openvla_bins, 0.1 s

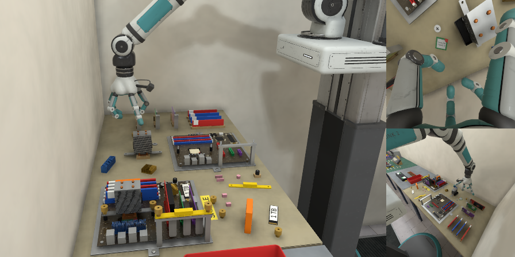R -236 -44 1214, -2 93 37, -97 8 -23, 47, tips 0 -32 133, 113 -37 129, 18 25 133, -18 25 133, -113 -37 129. Base. Camera 1332, 1 -93 -38

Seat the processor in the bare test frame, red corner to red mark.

132 126 127 128 165 144 76 128 128 128 128 128 128 128 128 128 128 128 128 128 128 128 128 128 128
